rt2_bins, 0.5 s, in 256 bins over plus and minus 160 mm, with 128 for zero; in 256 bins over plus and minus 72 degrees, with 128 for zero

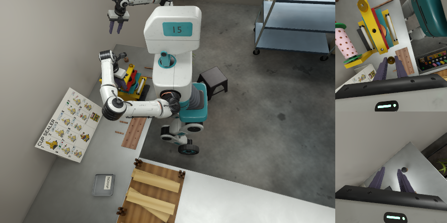R 484 -382 311, 50 -1 -86, -75 -49 -44, 46. L 357 68 272, 0 0 -100, -91 41 0, 26. Base. Camera -50 710 1209, 11 -45 -89, -99 -6 -9

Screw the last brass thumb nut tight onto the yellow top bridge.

0 128 128 128 128 128 128 163 135 94 134 128 129 148 254 128 128 128
